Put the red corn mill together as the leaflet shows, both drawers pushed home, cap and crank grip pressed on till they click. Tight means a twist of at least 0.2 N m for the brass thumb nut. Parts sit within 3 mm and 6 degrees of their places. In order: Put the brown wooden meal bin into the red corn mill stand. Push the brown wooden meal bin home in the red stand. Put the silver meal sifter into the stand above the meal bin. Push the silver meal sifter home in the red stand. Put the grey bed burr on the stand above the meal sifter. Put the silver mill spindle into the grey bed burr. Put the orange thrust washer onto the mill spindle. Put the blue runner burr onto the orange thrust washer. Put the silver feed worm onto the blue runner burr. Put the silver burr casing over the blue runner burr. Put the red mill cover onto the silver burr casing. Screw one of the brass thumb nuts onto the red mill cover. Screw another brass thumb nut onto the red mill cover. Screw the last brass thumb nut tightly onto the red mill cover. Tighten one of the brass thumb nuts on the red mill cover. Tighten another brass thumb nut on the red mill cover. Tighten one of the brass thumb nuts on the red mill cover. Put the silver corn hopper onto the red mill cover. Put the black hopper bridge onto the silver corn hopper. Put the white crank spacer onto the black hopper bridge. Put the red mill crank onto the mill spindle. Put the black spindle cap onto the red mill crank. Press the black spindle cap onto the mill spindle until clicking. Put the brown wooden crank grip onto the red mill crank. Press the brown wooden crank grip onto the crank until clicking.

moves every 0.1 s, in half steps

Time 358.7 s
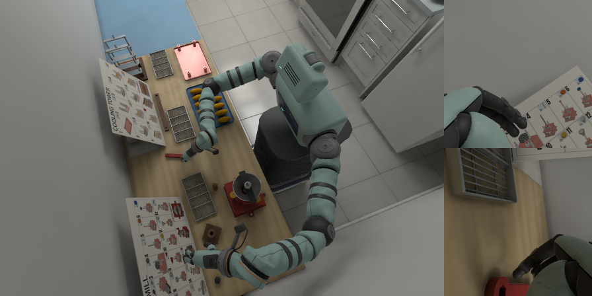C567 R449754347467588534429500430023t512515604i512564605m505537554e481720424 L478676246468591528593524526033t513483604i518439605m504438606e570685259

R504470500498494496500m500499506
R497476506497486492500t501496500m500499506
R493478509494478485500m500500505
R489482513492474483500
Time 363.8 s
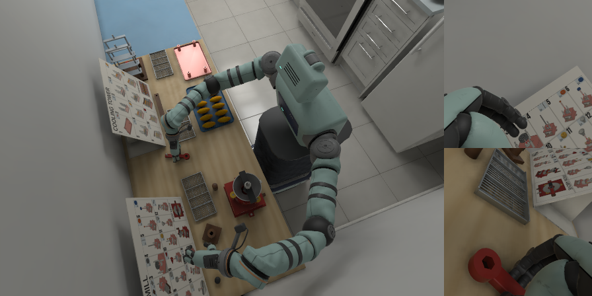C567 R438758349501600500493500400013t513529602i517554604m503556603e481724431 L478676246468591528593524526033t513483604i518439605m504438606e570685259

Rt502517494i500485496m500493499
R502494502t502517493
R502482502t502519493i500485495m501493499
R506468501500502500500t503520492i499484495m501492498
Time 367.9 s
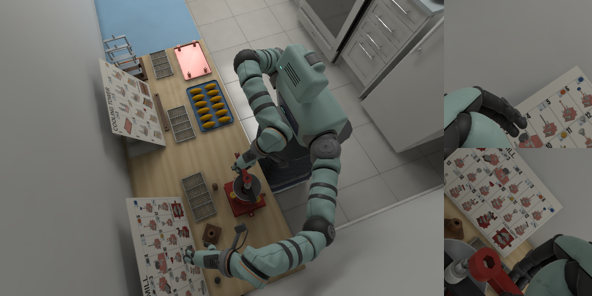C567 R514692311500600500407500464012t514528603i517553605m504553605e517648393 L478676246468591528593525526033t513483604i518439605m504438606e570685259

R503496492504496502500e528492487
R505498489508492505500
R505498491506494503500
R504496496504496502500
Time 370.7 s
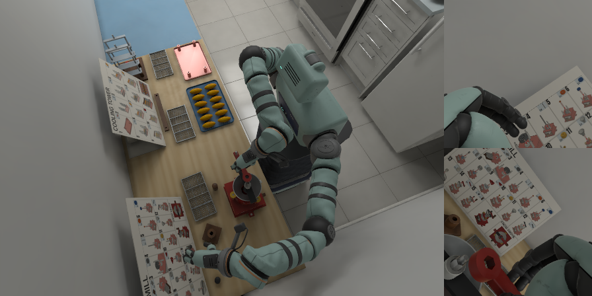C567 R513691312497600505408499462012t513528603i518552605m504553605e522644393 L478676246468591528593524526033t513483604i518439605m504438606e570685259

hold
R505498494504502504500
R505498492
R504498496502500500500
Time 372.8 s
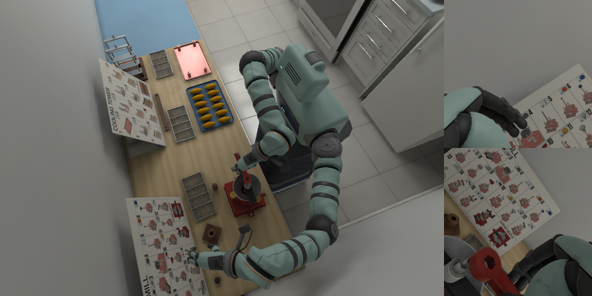C567 R514691310495600508407499462012t513528604i517552605m504553605e522647390 L481676245468591528593524528033t513483604i518439605m504438606e573685260

R489496505500504500500 B498496509
R487496505500504500500 B498495510
R487496507500504500500 B497495511
R485496506498506500500 B497495512
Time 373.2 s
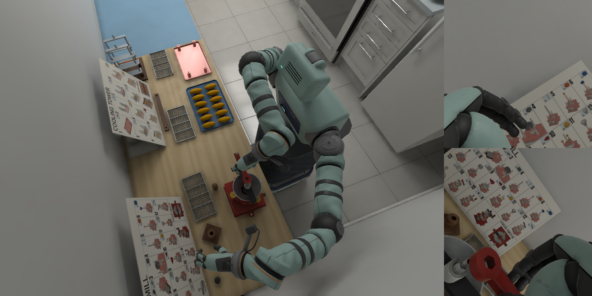C567 R513691310496600508407499462012t513528604i517552605m504553605e522647390 L486676244467591526592524531033t513483604i518439605m504438606e577685261

R485496504498506500500 B497494513
R483496506500504500500 B496494514
R481496508500506500500 B496494515
R481496508500506502500 B496493516
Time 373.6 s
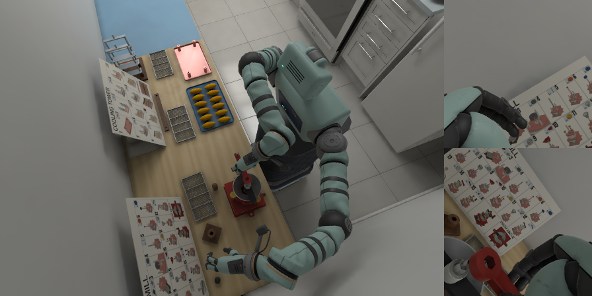C567 R514691310496600507407499462012t513528604i517552605m504553605e521648390 L494676242466591525590524535033t513483604i518439605m504438606e583685263

R481498506500506502500 B496492517
R479496508500508500500 B496492518
R477496508500508500500 B495492518
R475498505500508500500 B495492519
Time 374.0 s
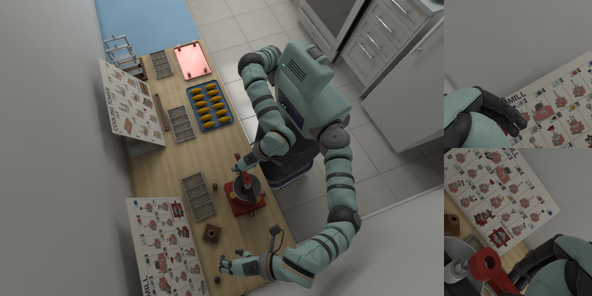C567 R514691310495600508407499462012t513528604i517552605m504553605e521649390 L503676241465591523588524540033t513483604i518439605m504438606e591685267

R475496507500508500500 B495491520
R475496507500508500500 B495491521
R473496509500508500500 B495491521
R473496509500508502500 B495490521
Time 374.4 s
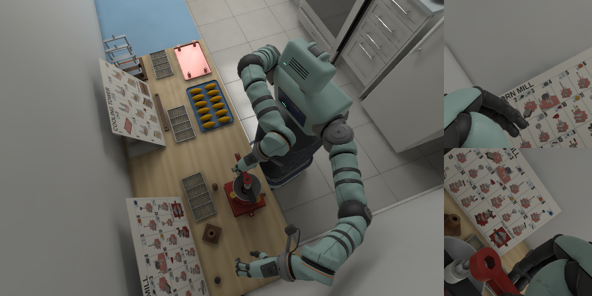C567 R514691310496600508407499462012t513528604i517552605m504553605e520650389 L514676239463591521586524546033t513483604i518439605m504438606e600685271

R471496507500508502500 B494490522
R471496509500510500500 B494490523
R473496509500510500500 B494490523
R471496509498508500500 B494489524
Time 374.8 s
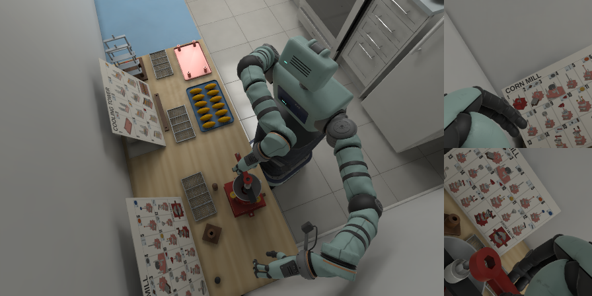C567 R514691310495600508407499462012t513528604i517552605m504553605e520650389 L526676239462591518582525552033t513483604i518439605m504438606e609685277

R469496509498508500500 B494489524
R469496509500510500500 B495489524
R469498509500510500500 B495489524
R469498507500510502500 B494489524
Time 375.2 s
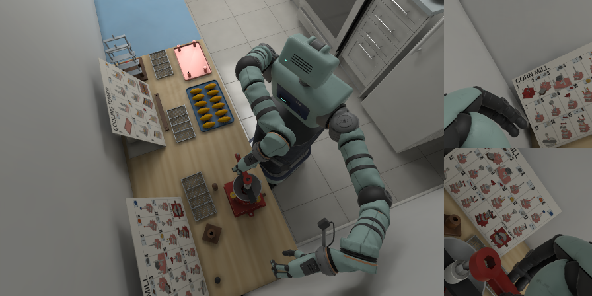C567 R514691309496600507408499462012t513528604i517552605m504553605e518651389 L538676239460591515578524558033t513483604i518439605m504438606e618685283

R469496509500510502500 B493490524
R471496511500510500500 B494490525
R471496509500510500500 B494489525
R467496508500508500500 B494489524
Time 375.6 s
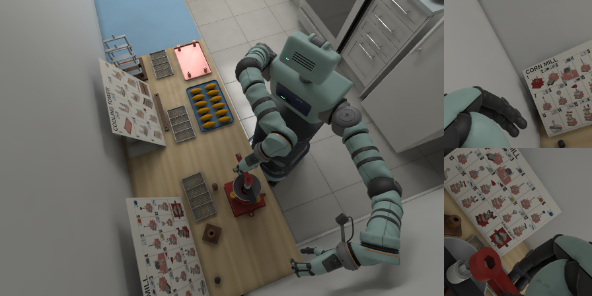C567 R515691309495600508408499462012t514528604i517552605m504553605e518652388 L551676241459591512573524564033t513483604i518439605m504438606e628685290

R465496508500508500500 B494489524
R469496509500510500500 B494489524
R471498509500510500500 B494489523
R471496509500510502500 B495490523
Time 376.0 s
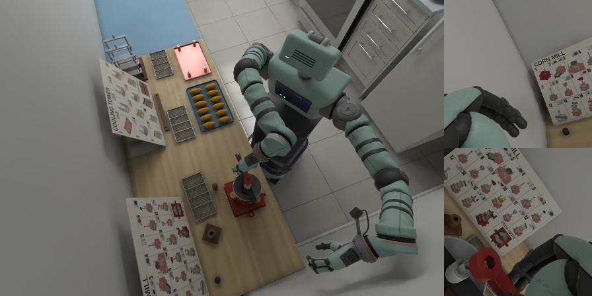C567 R514691309495600508408499462012t514528604i517552605m504553605e517653388 L563676243459591509568524569033t513483604i518439605m504438606e636685298

R471496509500510502500 B495490523
R471498507500508500500 B494490522
R471496509498508500500 B494490522
R473496511498508500500 B495491521
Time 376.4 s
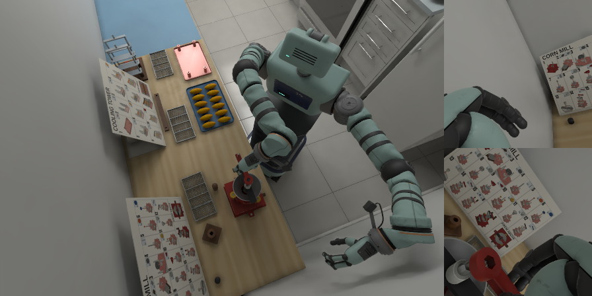C567 R515691309495600507408498462012t514528604i517552605m504553605e516653388 L574676246458591506563524573033t513483604i518439605m504438606e643685306

R473496509500508500500 B495491521
R473498505500508500500 B495491520
R475498505500508500500 B495491519
R475496507500508500500 B496492518
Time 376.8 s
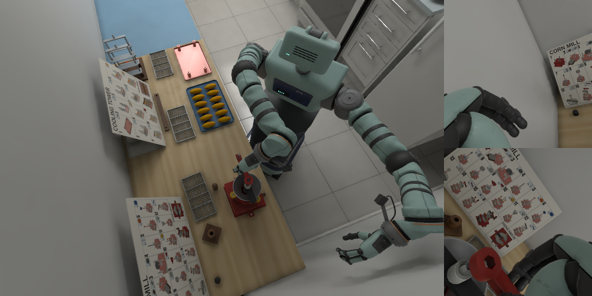C567 R515691309496600508408499462012t514528604i517552605m504553605e515654387 L584676249458591504559524577033t513483604i518439605m504438606e649685314

R477496510500506500500 B496492518
R477496508500506500500 B496493517
R477496506500506500500 B496493516
R481496506500506500500 B496493515
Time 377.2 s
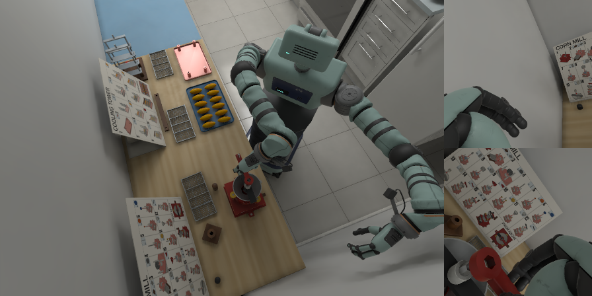C567 R515691309496600508408499461012t514528604i517552605m504553605e514654386 L592676252458591501555524580033t513483604i518439605m504438606e654685320

R481496508500506500500 B496494514
R481496508500506500500 B497494513
R485498506500504502500 B497494513
R485498504500504500500 B497495512
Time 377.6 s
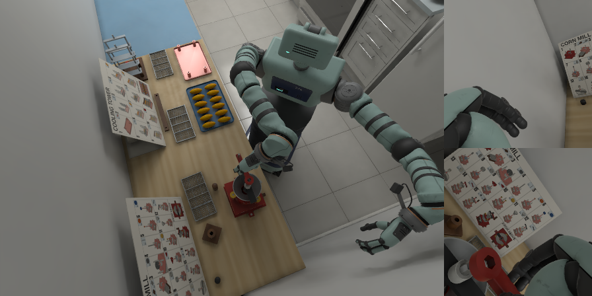C567 R515691309495600508408498461012t514528604i517552605m504553605e513654386 L598676255458591500551524582033t513483604i518439605m504438606e657685326

R485496506498504500500 B497496510
R487496507498504500500 B498496508
R489496505 B498497508
R489498505500502500500 B498497507
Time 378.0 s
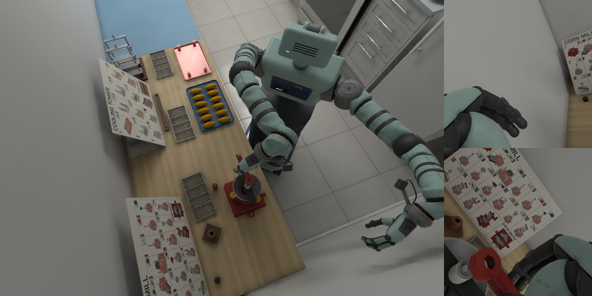C567 R515691309496600507408499461012t514528604i517552605m504553605e512654386 L602676257458591498549524584033t513483604i518439605m504438606e660685330

R493498505 B499497505
R493496505500502500500 B499498504
B499499503
B499499502
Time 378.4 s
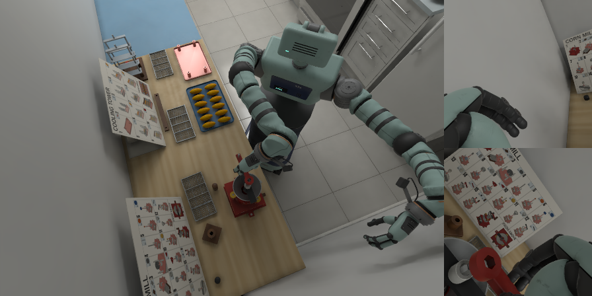C567 R515691309495600507408499461012t514528604i517552605m504553605e512654386 L603676258458591498548524584033t513483604i518439605m504438606e661685332

R500496504
hold
hold
hold
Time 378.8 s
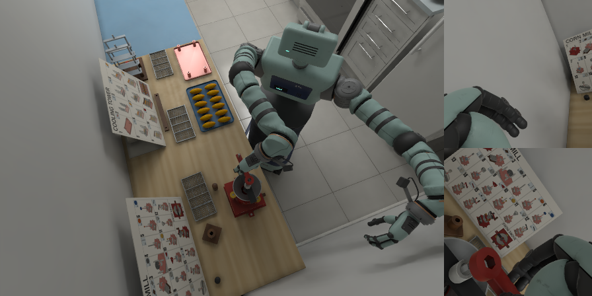C567 R515691309495600507408499461012t514528604i517552605m504553605e512654386 L604676258458591498548524584033t513483604i518439605m504438606e661685332

hold
hold
R496498500502498502500
R491502493506494503500
R492504495506494503500
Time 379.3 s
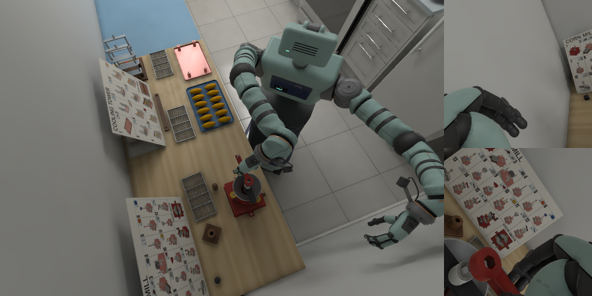C567 R515692308494599509409499459012t514528604i517552605m504553605e513656385 L604676258458591498548524584033t513483604i518439605m504438606e661685332

R494506499
R498510502
R499514506
R499514506
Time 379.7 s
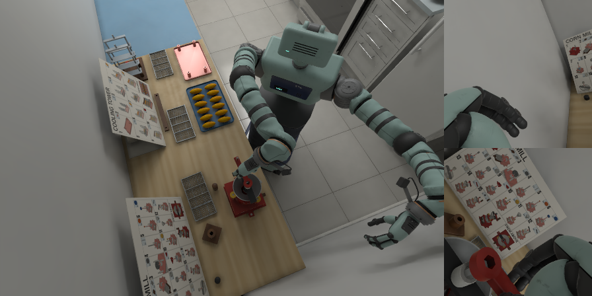C567 R514695307493599511409498458012t514528604i517552605m504553605e512657384 L604676258458591498548524584033t513483604i518439605m504438606e661685332

R500510504500500500500
R500508504
R500506504
R498502504
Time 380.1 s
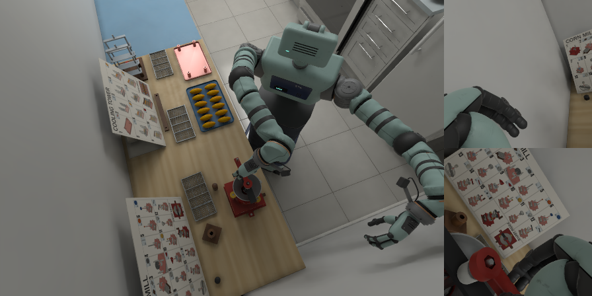C567 R514698307493599511409498458012t514528604i517552605m504553605e512658384 L604676258458591498548524584033t513483604i518439605m504438606e661685332

hold
hold
hold
R499500506
R499502506
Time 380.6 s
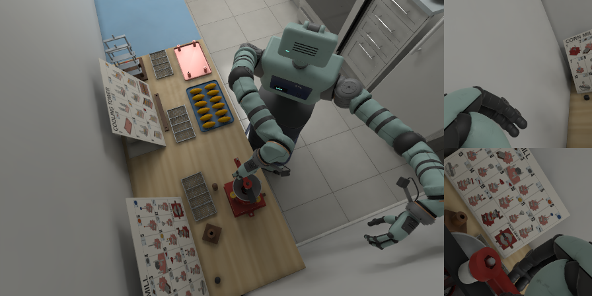C567 R514698307493599511409498458012t514528604i517552605m504553605e511658384 L604676258458591498548524584033t513483604i518439605m504438606e661685332

R500504504
R500504504
hold
hold
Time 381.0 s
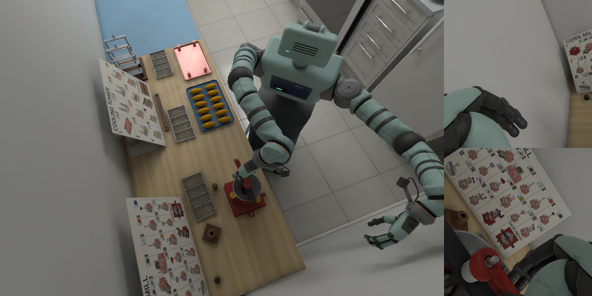C567 R514699307493599511409498458012t514528604i517552605m504553605e511658384 L604676258458591498548524584033t513483604i518439605m504438606e661685332

hold
R497498506496500498500
R497500506490500497500
R497502508488500497500
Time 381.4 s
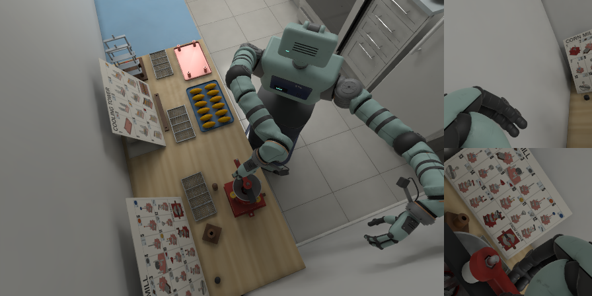C567 R514700307494600506409498458012t514528604i517552605m504553605e509657385 L604676258458591498548524584033t513483604i518439605m504438606e661685332

R497500508491500495500
R499498506
R500498504
hold
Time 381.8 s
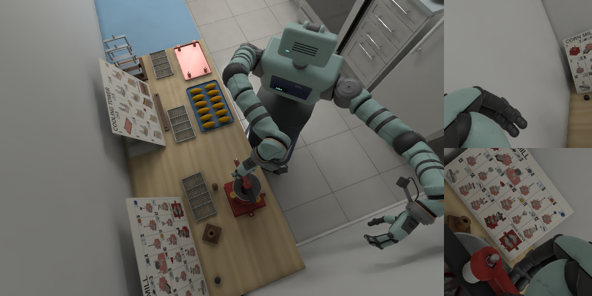C567 R514700308496600503409498458012t514528604i517552605m504553605e507656386 L604676258458591498548524584033t513483604i518439605m504438606e661685332

hold
hold
Rt502516495i501488496m500495498 L492518503501492494500t500502500i500497500m500498500
Rt501505499i500496499m500498500 L484540502503484490500t500505500i500495500m500495500
Rt500499500i499501500m500501500 L478560500504478486500
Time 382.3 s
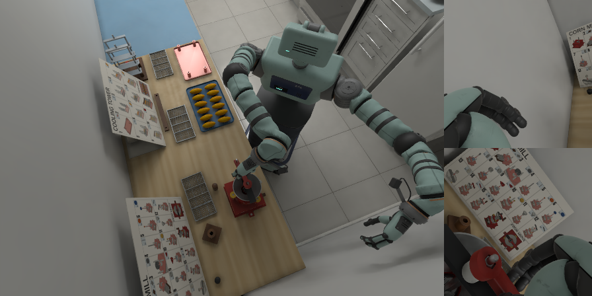C567 R514700308496600503409498458013t514527604i518552605m504553605e507656386 L602681258461592497544522587036t513485604i518436605m503436606e662686332

Ri499502500 L474572499504474482500t500503500
Rt500499500i499502500m500502500 L472578499506470481500
R500494504498500500500t500498500i500502500m500503500 L472578499506470481500
R500478504t500494500i500506500m500506500 L472576499504472480500
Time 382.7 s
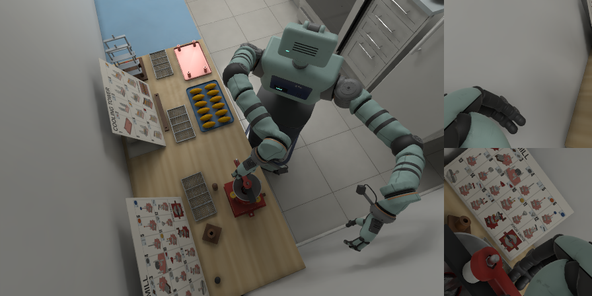C567 R514700308496600503409498458018t514525604i517555605m504555605e507656386 L597699257476597494526513596042t513488604i518434605m503433606e661689331

R498460504t500492500i501506500m500506500 L474570499504474482500
R497458506t499494500 L480554502504478486500
R497466508500498500500 L486536502503484490500
R492472513498496500500m500501500 L492518501501492494500
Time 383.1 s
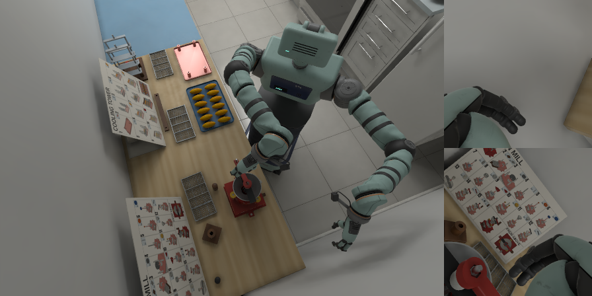C567 R514693308496600503409498458030t513518604i518561605m504561605e508654387 L593712256487599494511508599042t513488604i518434605m503433606e656692328

R486476519496494500500
R475474527492488501500
R462472538490482501500
R450480551488476499500
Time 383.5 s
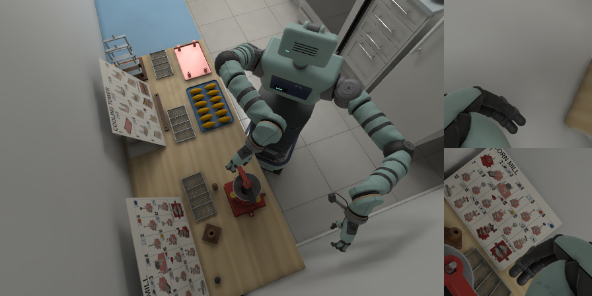C567 R508687313496600497414495450031t513518604i518561605m504561605e497649395 L593713256488599493510508599042t513488604i518434605m503433606e656692328

R441496560486470496500
R439520562485470494500
R439540560485470492500
R441548560487470492500
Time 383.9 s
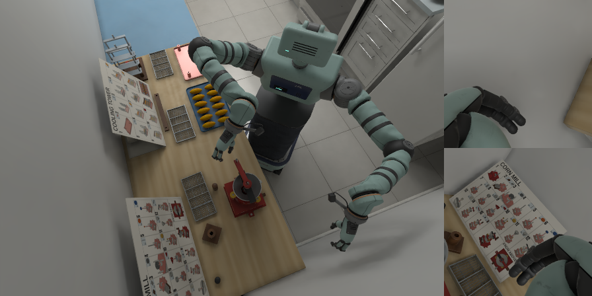C567 R495692325502599484427490432031t513518604i518561605m504561605e473652413 L592713256488599493510508599042t513488604i518434605m503433606e656692328

R441548560487470492500
R441548560485470492500 L500496504
R439548562485470494500
R439548562487470494500
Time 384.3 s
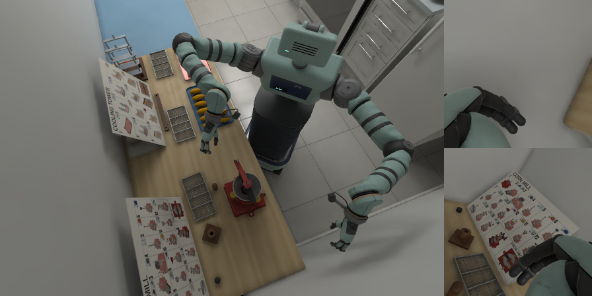C567 R482703337511596474444484418031t513518604i518561605m504561605e455665435 L592713256488599493510508599042t513488604i518434605m503433606e656692328

R441548558487470492500
R446544552487472492500
R453540547489476493500
R462530538491482495500
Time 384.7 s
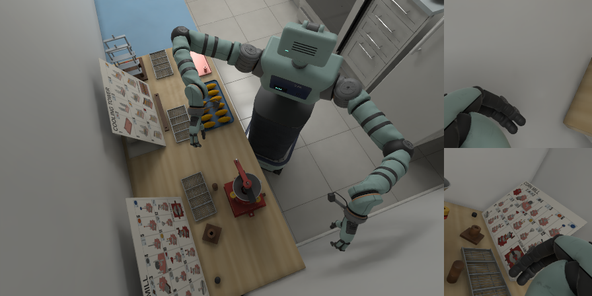C567 R470713349522592468461478410031t513518604i518561605m504561605e451675456 L592713256488599493510508599042t513488604i518434605m503433606e656692328

R475518525492488497500
R489506513496494500500
hold
hold
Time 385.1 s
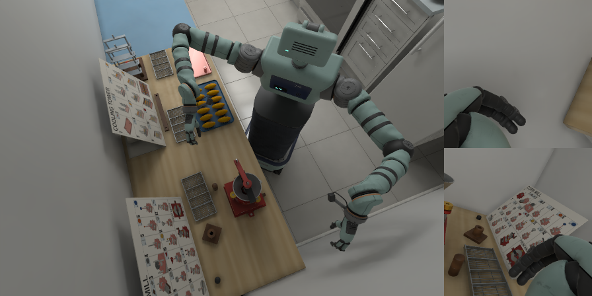C567 R467716352525591466466475409031t513518604i518561605m504561605e451676462 L592713256488599493510508599042t513488604i518434605m503433606e655692328

hold
hold
hold
R504498502
R504498500500498500500
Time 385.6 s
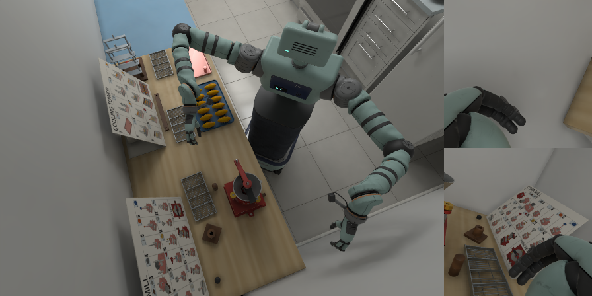C567 R467716352525591466466475409031t513518604i518561605m504561605e451676461 L592713256488599493510508599042t513488604i518434605m503433606e655692328

hold
hold
R502498502
hold
B500501497
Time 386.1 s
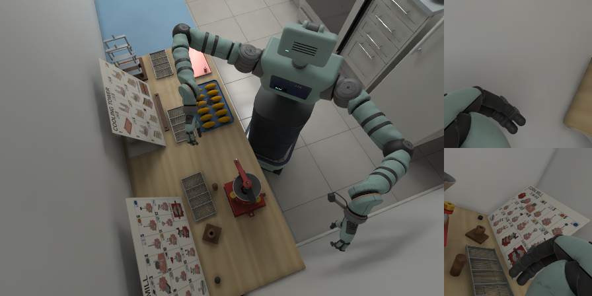C567 R467716352525591466467475409031t513518604i518561605m504561605e451676461 L592713256488599493510508599042t513488604i518434605m503433606e655692328

B502505490
B504510479
B505515468
B507520457
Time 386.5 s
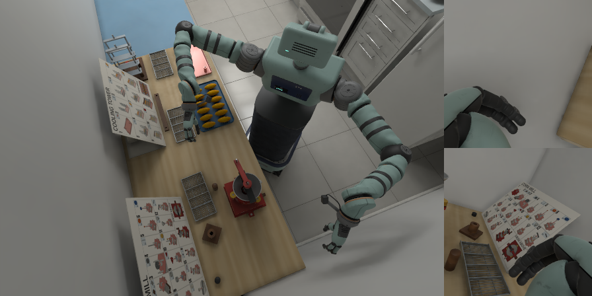C567 R464716356523591465461475411031t513518604i518561605m504561605e455676466 L583713253488599494516508598042t513488604i518434605m503433606e651692321

B509524448
B511528441
B512531434
B513533429
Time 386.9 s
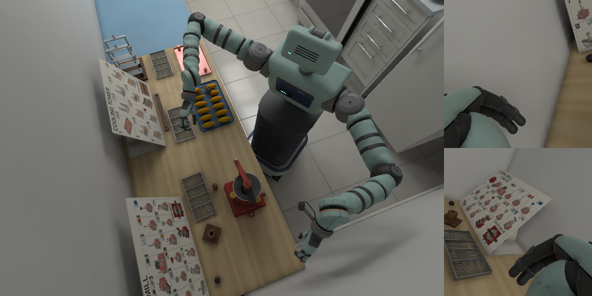C567 R459716370516591461446475419031t513518604i518561605m504561605e469676480 L557713247487599496534508594042t513488604i518434605m503433606e636692302

B514534425
B514535424
B514536424
B514535425
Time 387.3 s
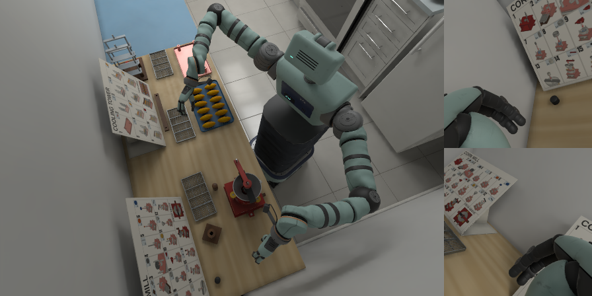C567 R455716389507591458429475434031t513518604i518561605m504561605e491676493 L522713246487599499554508584042t513488604i518434605m503433606e612692282

B513533428
B512530433
B511528440
B510524448
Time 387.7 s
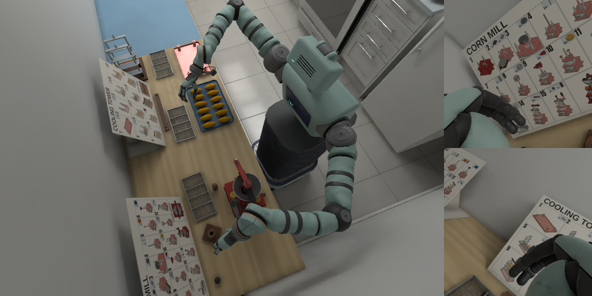C567 R456716406498591458417475450031t513518604i518561605m504561605e512676501 L492713253487599502571508570042t513488604i518434605m503433606e586692269

B508520457
B505516467
B503511478
B502505489
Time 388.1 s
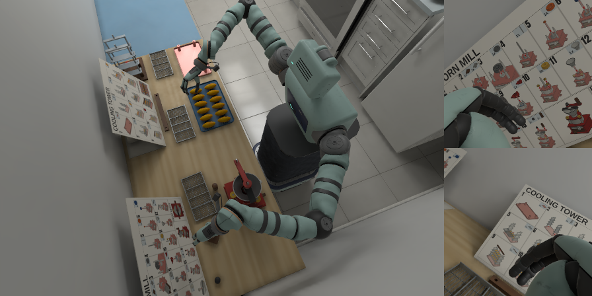C567 R457716414494591459412475459031t513518604i518561605m504561605e524676503 L477713258487599504578508563042t513488604i518434605m503433606e573692264

hold
hold
hold
hold
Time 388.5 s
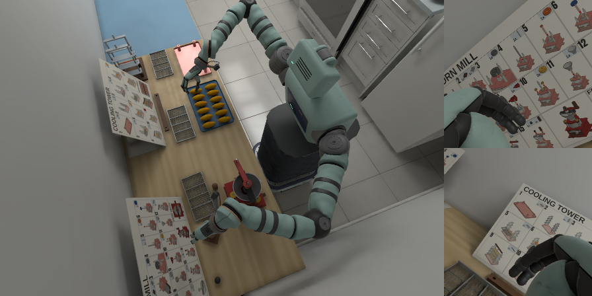C567 R457716416493591458412475460031t513518604i518561605m504561605e524676503 L476713259487599504578508562042t513488604i518434605m503433606e572692264

hold
L508510483500498498500
L514524465500494496500
L520536448498492496500
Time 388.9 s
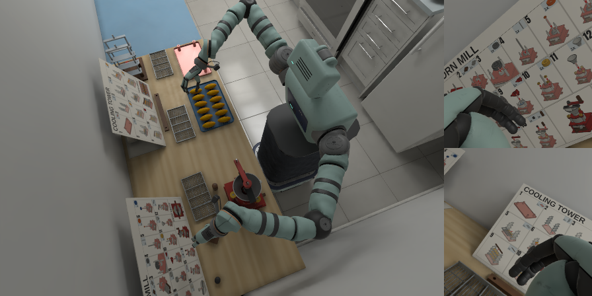C567 R457716415493591458412475460031t513518604i518561605m504561605e524676503 L477716255489599504577506564042t513488604i518434605m503433606e573693263

L525546434498490496500
L528554425499488494500
L529556423499488492500
L529558421499488492500
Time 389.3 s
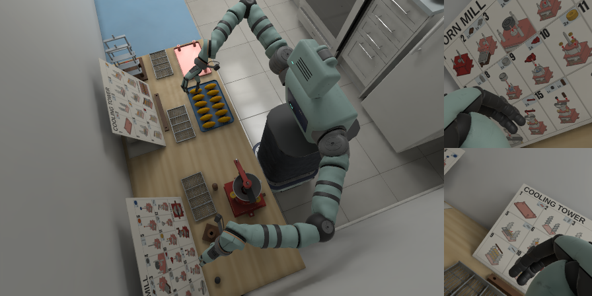C567 R457716415493591459412475460031t513518604i518561605m504561605e524676503 L483728239493600502572503570042t513488604i518434605m503433606e576697262

L529556423497488494500
L528550431497488494500
L525544438499490494500
L519532454498492496500
